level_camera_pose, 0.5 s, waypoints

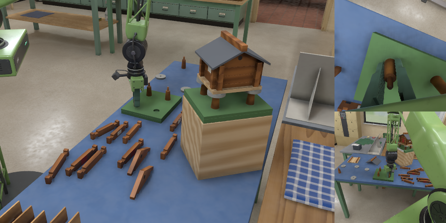R -112 651 1206, 0 100 0, -21 0 98, 21. Base. Camera 676, 1 49 87, 100 -2 0
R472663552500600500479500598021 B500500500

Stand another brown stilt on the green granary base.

R472663552500600500479500598032
